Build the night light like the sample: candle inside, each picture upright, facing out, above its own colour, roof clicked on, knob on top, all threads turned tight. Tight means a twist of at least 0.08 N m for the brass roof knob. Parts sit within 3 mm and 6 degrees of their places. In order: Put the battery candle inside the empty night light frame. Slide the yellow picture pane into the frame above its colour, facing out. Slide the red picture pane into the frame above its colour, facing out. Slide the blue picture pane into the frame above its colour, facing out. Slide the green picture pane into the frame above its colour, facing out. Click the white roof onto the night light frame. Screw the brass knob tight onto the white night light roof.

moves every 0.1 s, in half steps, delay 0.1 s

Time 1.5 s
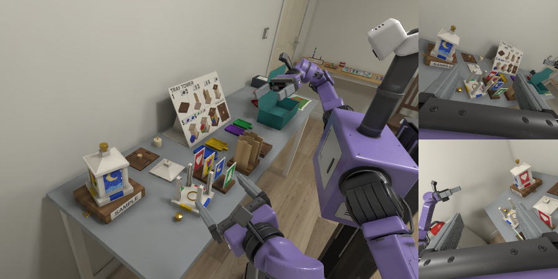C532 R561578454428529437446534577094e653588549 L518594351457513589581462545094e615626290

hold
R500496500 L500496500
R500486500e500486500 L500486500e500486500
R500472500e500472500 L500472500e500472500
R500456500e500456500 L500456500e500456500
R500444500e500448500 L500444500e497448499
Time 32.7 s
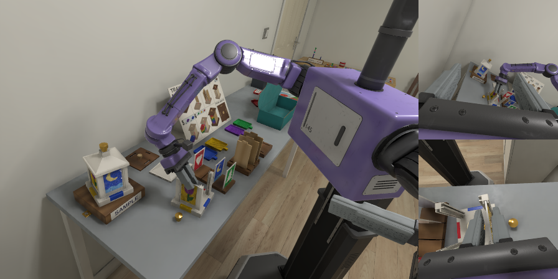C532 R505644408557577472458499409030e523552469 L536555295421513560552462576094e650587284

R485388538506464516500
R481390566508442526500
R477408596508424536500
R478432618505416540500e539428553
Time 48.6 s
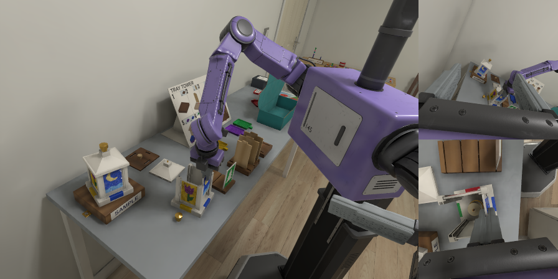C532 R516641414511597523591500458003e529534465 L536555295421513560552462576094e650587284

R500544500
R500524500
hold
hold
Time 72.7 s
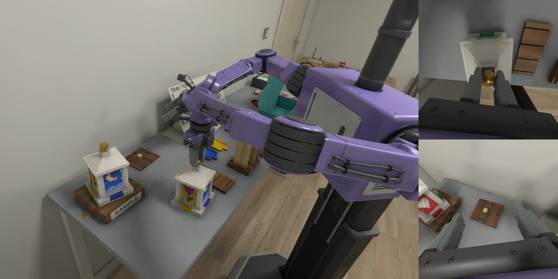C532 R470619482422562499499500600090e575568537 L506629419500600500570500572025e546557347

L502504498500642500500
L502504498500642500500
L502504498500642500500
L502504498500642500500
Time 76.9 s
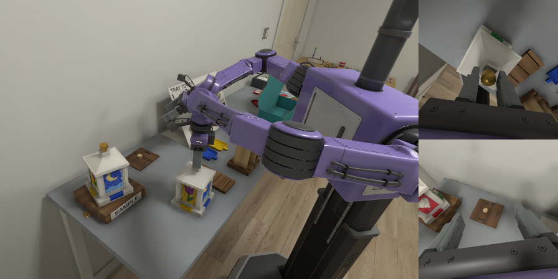C532 R470619482422562499499500600090e575568537 L506629419500600501493499600033e546560345

L500498500500358500500
L500500500498358500500
L500498500498366500500
L502500500500406500500
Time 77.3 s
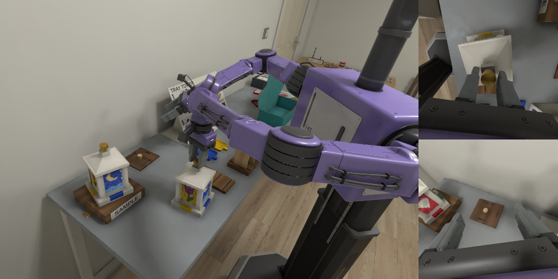C532 R470619482422562499499500600090e575568537 L506629418499600500421499562033e545562345

L500500498500450500500
L500500498
L500500498500496500467
L500500500500500500500
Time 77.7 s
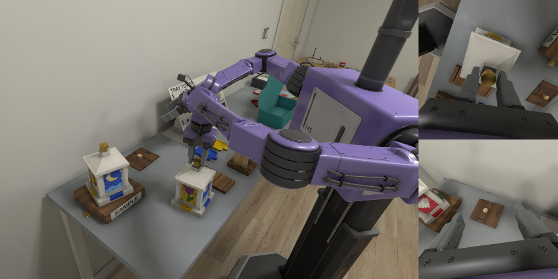C532 R470619482422562499499500600090e575568537 L506629418499600500403499524033e545564345

hold
hold
hold
hold
hold
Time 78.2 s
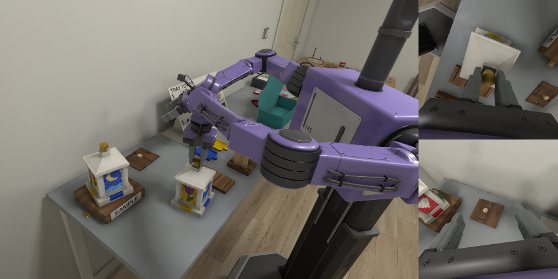C532 R470619482422562499499500600090e575568537 L506629418499600500403499524025e545564345

hold
L502500500500508500500
L502500500500546500500
L502500500500592500500
L502500500500626500500
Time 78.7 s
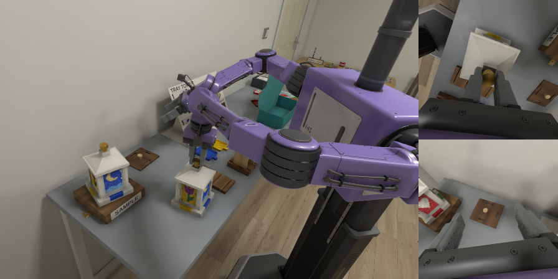C532 R470619482422562499499500600090e575568537 L506629418499600500405499530025e545563345

L502502500500638500500
L502502500500640500500
L502502500500642500500
L502502500500642500500
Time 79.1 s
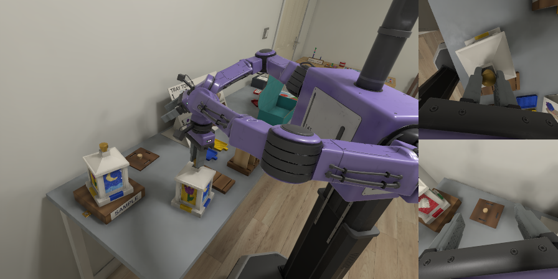C532 R470619482422562499499500600090e575568537 L506629419499600500452499588025e545561345

L502502500500642500500
L502502498500642500500
L502502498500642500500
L502502498498642500500
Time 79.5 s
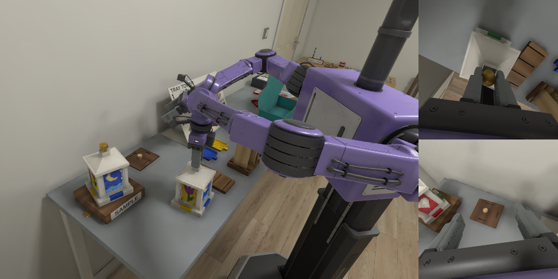C532 R470619482422562499499500600090e575568537 L506629419500600501533500594025e546558346

L502502498498642500500
L502502498498642500500
L502502498500642500500
L500502498500642500500
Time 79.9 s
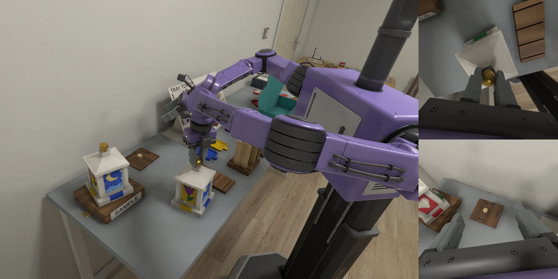C532 R470619482422562499499500600090e575568537 L506629419500600500592500538025e546556346

L500502496500642500500
L500502496500642500500
L500502496500640500500
L500502498500640500500
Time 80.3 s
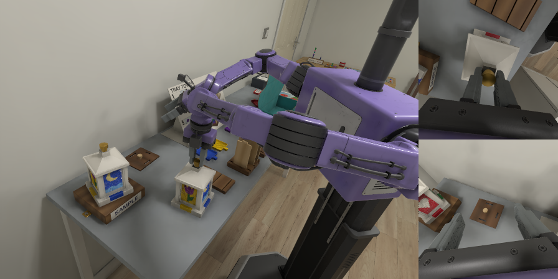C532 R470619482422562499499500600090e575568537 L506629419500600500590500457025e546555347

L500502498500642502500
L500502498500642502500
L500502498500634500500
L500502498500596500500
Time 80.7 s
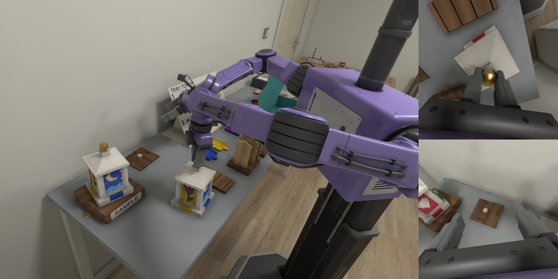C532 R470619482422562499499500600090e575568537 L506629419500600500529500404025e546553348

hold
hold
hold
L500502498500500500500
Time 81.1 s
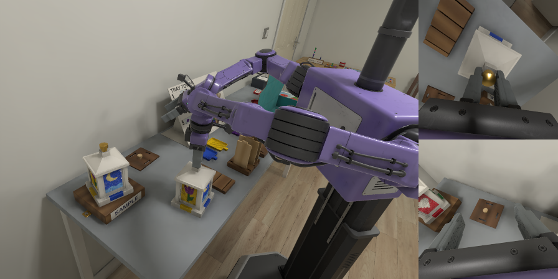C532 R470619482422562499499500600090e575568537 L506629419500600500487500401025e546553348

hold
L500502498500500500510
L500502498500498500508
hold
hold
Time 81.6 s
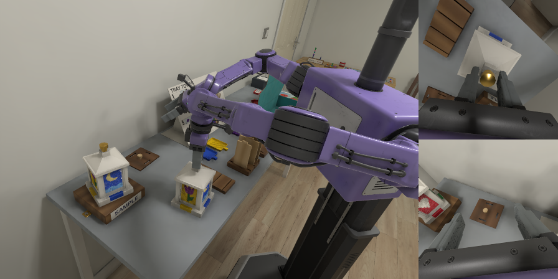C532 R470619482422562499499500600090e575568537 L506629418500600500486500401033e546553348

L500498500500492500500
L500498500500454500500
L500498500500410500500
L500500500500374500500
